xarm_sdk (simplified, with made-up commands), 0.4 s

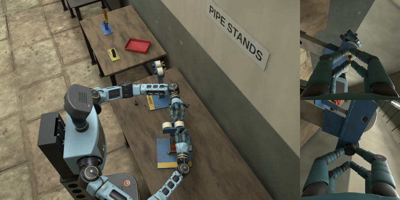R 556 -4 1066, 22 97 7, -40 3 92, 21, tips 18 -19 130, 19 19 131, -19 4 126, -19 -5 126. L 548 88 1059, -7 -100 0, 45 -3 89, 0, tips 18 6 130, 19 -7 130, -19 -6 130, -19 7 131. Base. Camera 375 -831 2375, 2 64 -77, 99 -13 -8
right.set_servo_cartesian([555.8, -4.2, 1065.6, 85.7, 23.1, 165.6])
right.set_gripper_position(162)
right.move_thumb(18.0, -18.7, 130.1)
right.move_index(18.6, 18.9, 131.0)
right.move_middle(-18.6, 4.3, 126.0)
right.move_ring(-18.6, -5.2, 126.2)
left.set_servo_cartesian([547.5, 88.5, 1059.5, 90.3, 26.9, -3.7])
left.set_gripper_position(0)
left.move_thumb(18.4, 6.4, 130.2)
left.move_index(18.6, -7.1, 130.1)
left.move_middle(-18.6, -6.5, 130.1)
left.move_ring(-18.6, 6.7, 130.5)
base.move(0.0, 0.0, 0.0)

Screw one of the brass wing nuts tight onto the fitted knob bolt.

right.set_servo_cartesian([554.0, -1.7, 1049.1, 97.1, -34.0, 164.1])
right.set_gripper_position(49)
right.move_thumb(18.5, 12.2, 114.2)
right.move_index(18.6, -24.8, 100.2)
right.move_middle(-18.6, -23.4, 105.7)
right.move_ring(-18.6, 22.8, 105.2)
left.set_servo_cartesian([547.7, 85.2, 1060.0, 90.0, -28.0, -3.3])
left.move_thumb(18.1, -16.8, 116.2)
left.move_index(18.6, 31.8, 97.2)
left.move_middle(-18.6, 32.3, 96.9)
left.move_ring(-18.6, -32.2, 97.2)
base.move(0.0, -0.1, 0.0)
